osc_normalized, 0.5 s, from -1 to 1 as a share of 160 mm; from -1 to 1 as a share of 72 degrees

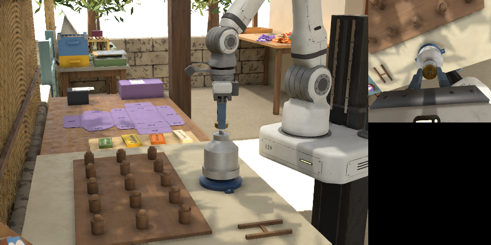R 391 -3 170, 0 0 -100, -56 -83 0, 36. Camera 1128 961 511, -52 -81 -27, -84 54 -1

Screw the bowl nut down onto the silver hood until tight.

[-0.001, -0.002, -0.071, 0.000, 0.000, 0.000, 0.54]
